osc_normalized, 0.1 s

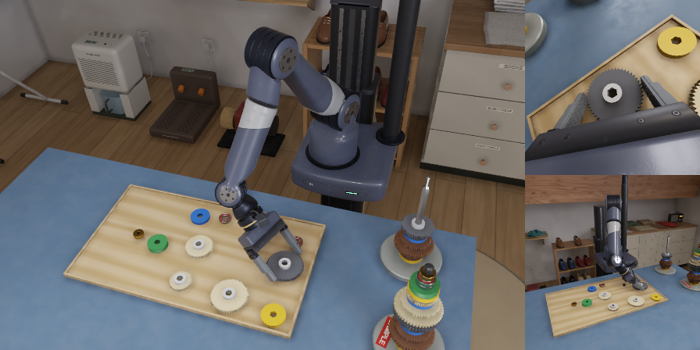R 493 -13 28, 24 66 -71, 94 -34 1, 92. Base. Camera 1192 248 1017, -67 -29 -68, -34 94 -6

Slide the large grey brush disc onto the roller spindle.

[-0.036, 0.043, 0.132, -0.003, -0.002, -0.001, -0.50, 0.000, 0.000, 0.000]
